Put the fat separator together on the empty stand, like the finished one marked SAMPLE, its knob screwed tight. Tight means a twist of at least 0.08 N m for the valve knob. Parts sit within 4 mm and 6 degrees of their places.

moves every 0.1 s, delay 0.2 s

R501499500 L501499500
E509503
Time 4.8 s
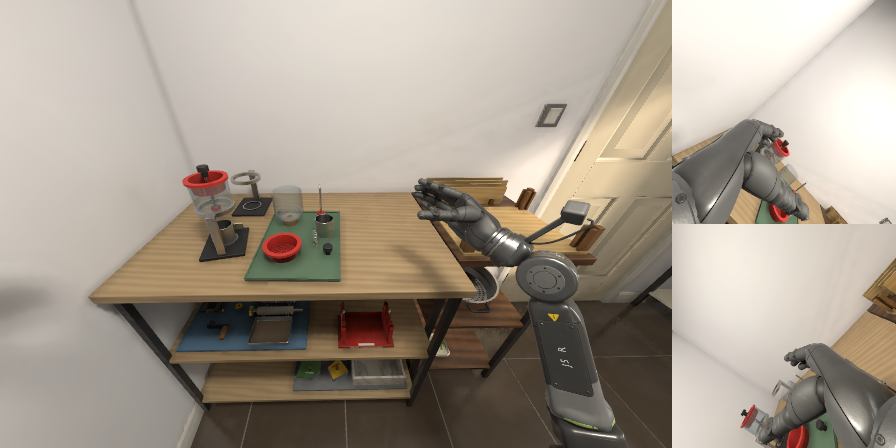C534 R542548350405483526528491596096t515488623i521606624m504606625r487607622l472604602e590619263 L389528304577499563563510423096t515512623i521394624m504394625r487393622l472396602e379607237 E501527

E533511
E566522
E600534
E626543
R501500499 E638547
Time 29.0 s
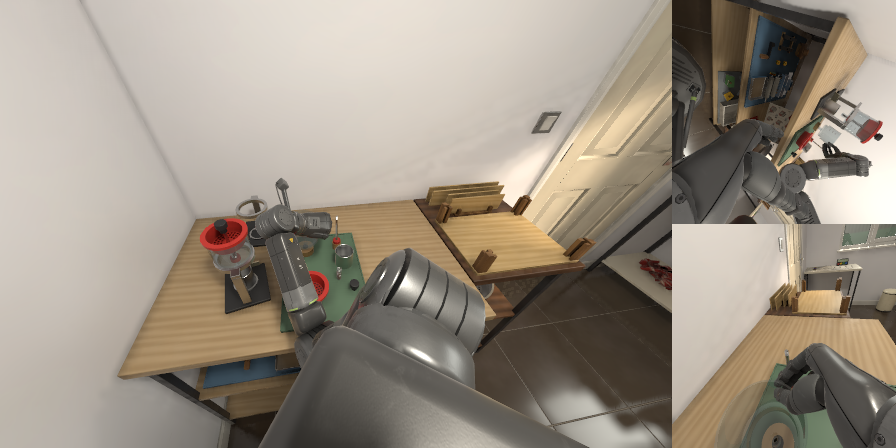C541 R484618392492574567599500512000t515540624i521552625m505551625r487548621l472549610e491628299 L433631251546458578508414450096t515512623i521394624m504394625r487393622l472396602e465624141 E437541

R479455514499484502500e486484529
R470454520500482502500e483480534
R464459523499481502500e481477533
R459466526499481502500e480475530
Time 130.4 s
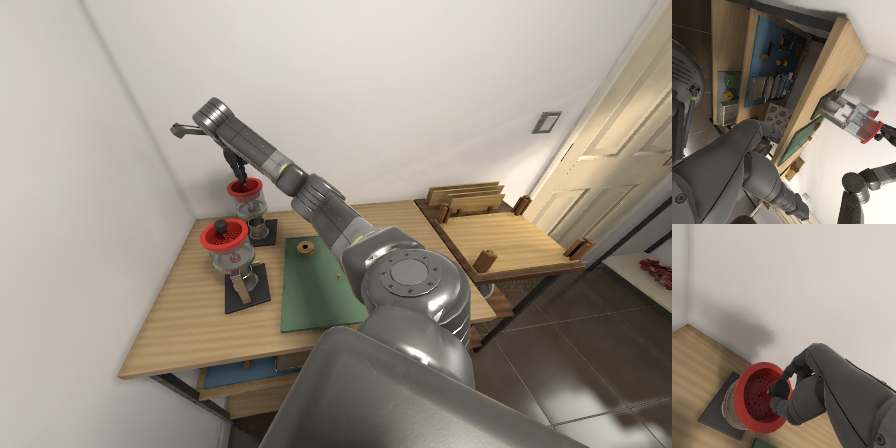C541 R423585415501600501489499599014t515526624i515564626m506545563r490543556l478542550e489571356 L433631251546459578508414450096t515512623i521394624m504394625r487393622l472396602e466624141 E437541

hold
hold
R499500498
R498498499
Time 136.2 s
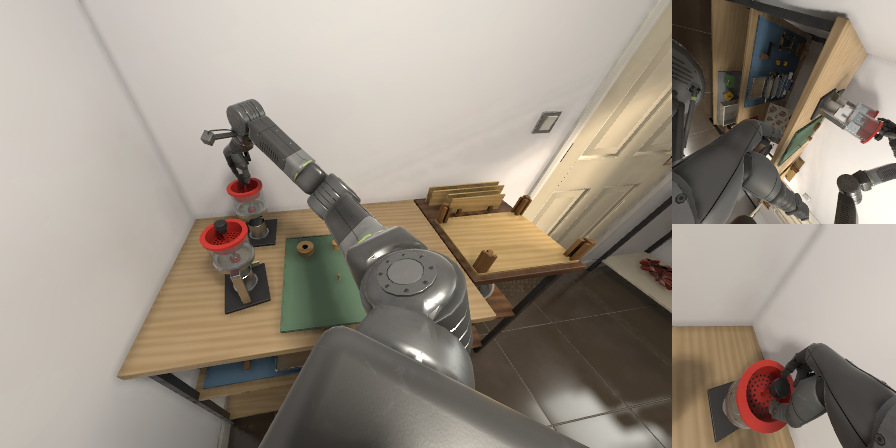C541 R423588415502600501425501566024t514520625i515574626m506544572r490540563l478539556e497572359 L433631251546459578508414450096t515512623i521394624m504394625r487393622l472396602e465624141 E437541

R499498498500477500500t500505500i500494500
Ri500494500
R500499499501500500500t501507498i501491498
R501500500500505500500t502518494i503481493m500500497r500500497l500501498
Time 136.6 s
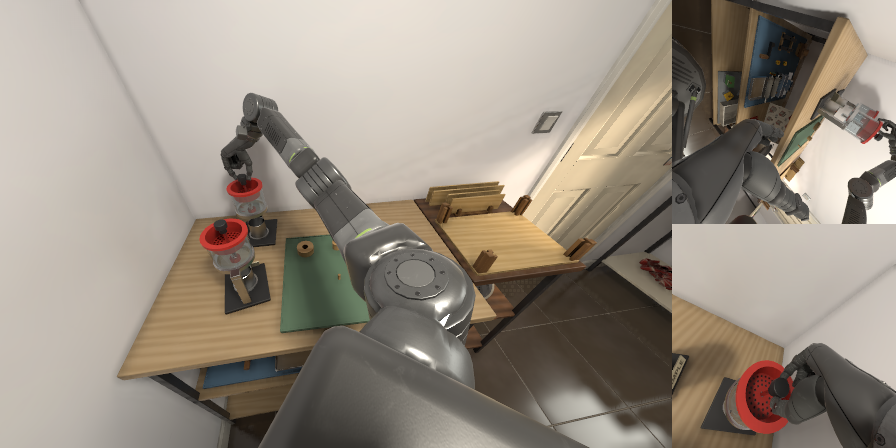C541 R423587415501600501400501508015t515526625i515568626m507543574r490540566l479539559e491562358 L433631251546459578508414450096t515512623i521394624m504394625r487393622l472396602e466624141 E437541

R500503500500512500500t503528490i505473489l501500497
R500505499500518500500t503529490i505474489m500500497r500500497
R500507498501521500500i503473489m500500497r500500497l501501497
R500508499500527500500m500500497r500500497l501500498
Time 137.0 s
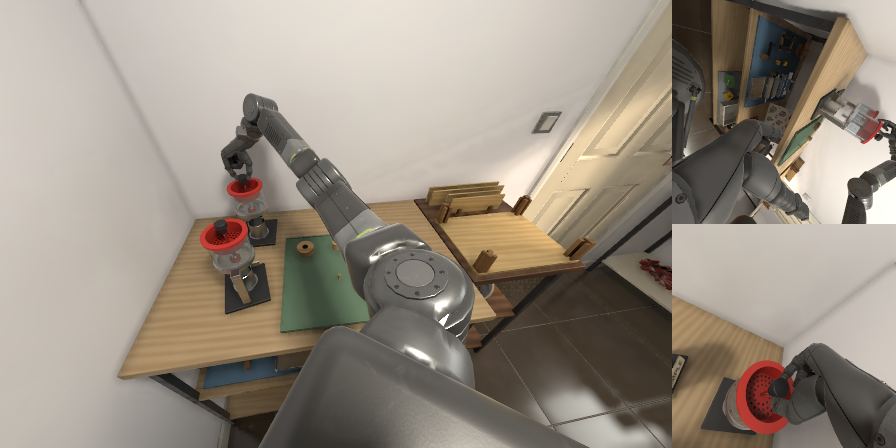C541 R423587415501600501401501514012t515527624i517565625m507544572r490540564l479539558e493564359 L433631251546459578508414450096t515512623i521394624m504394625r487393622l472396602e465624141 E437541

R500508499500538500500t511527490i493474488m500500497l500500498
R499508499500548500500t515526491m500500497r500500497l500500498
R499508499500552499500t518526491m500500497l500500498
R499508500500554499500i503474490m500500497r500501497l500501498e487504495
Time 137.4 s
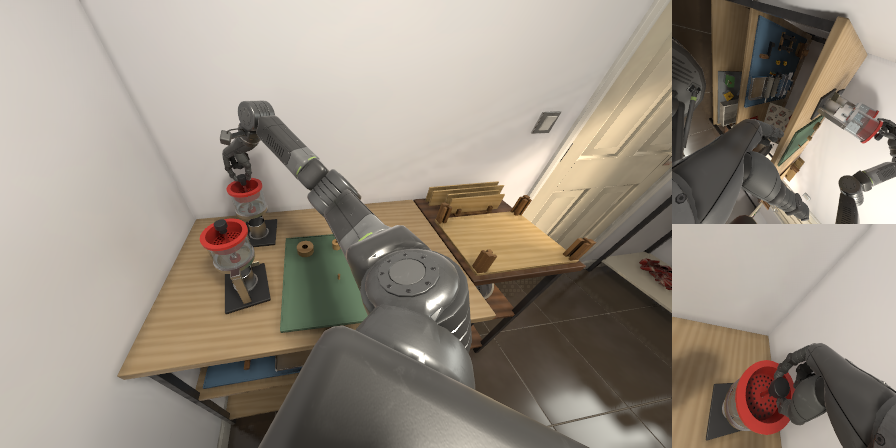C541 R423588416500600501409499542008t507530623i526562625m507544569r490540561l479540555e498571360 L433631251546458578508414450096t515512623i521394624m504394625r487393622l472396602e465624141 E437541

R498508500500554500500e477499493
R498508500500555500500t502528490i503474490m500501498l500501498
R497508499500554500500i496471487m500501498r499501499
R497508499500552499500
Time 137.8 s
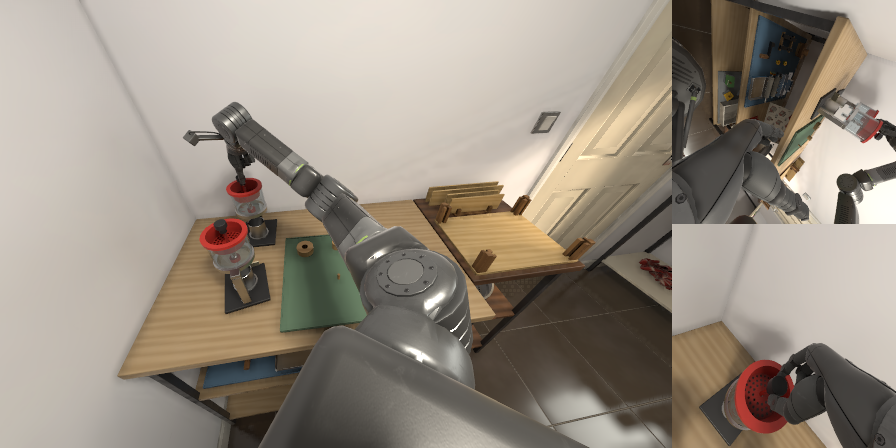C541 R423588416500600501456499590012t520527624i521565626m507544565r491541558l479540553e494572358 L433631251546458578508414450096t515512623i521394624m504394625r487393622l472396602e465624141 E437541

R497507499500546499500t506528490i503473489m500501499r499501499l500501499
R499507500500540499500
R499505500500532499500t502517495i502484495
R499501500500518499500t500503499i499497499m500499500l500499500
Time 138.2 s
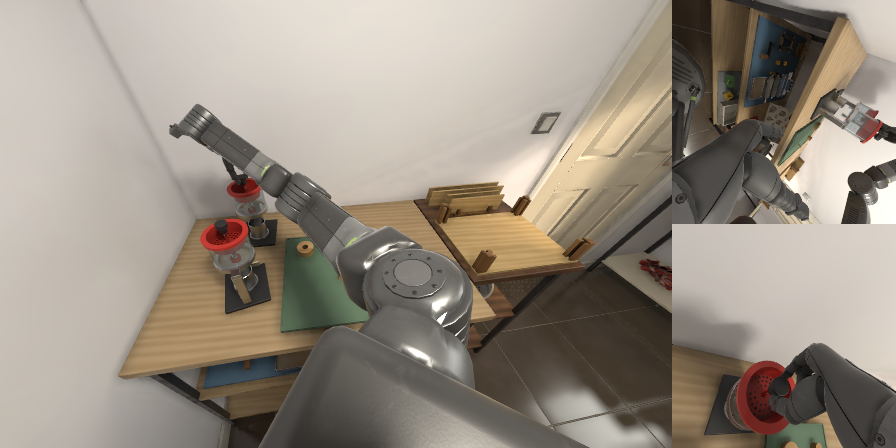C541 R423588416499600501531499595012t519527624i515565625m507545563r490542557l478541551e479567353 L433631251546458578508414450096t515512623i521394624m504394625r487393622l472396602e465624142 E437541

R499498500500501499500t499499500i499500500r500500501
R500497501500481499500t499498500i500501500
R501498500500467499500t500498500i500501500
R501498499500458499500t500498500i500502500e542527521
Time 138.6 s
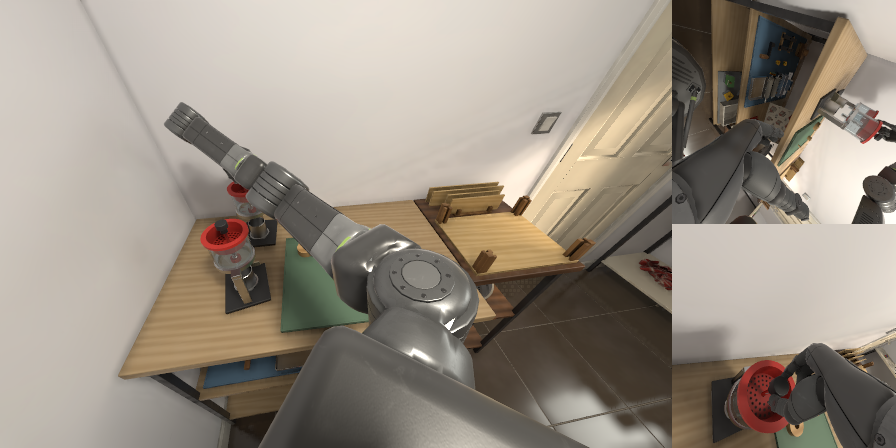C541 R423588415500600501555499584014t519526624i515567625m507544563r490542556l478541551e470560348 L433631251546458578508414450096t515512623i521394624m504394625r487393622l472396602e466624141 E437541

R501498499500450500500t499494500i500506500m500500504r500500502l501500501
R501498499499443500500t498495500m500499506r500498503l501499505
R501498499499439500500t497497500m500498507r500499506l501499504
R500498499499438499500m500500506
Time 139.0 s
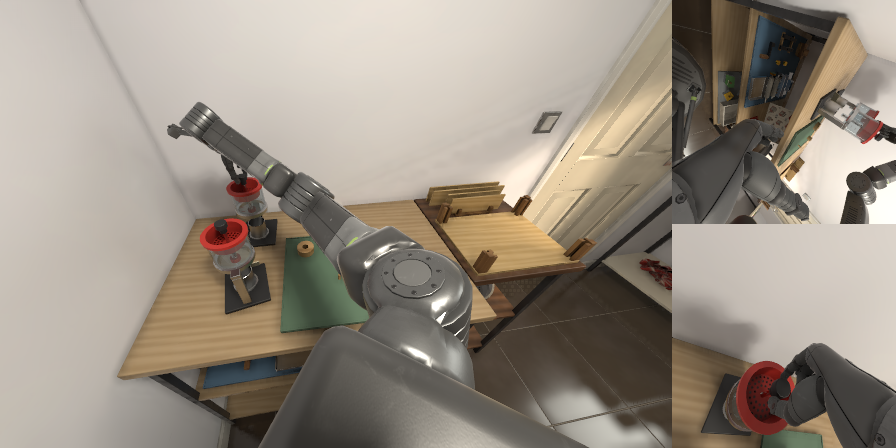C541 R423587415501600501506499600018t518523624i515569626m507544563r490542558l478540551e485569355 L433631251546459578508414450096t515512623i521394624m504394625r487393622l472396602e466624141 E437541

R499499499499439500500m500500505r500500504l500500502
R499499499499441500500t499504500i500496500m500501504r500500504l500500505e510488505
R499498499499446501500t499505500i500494500
R499497500500451501500t500504500
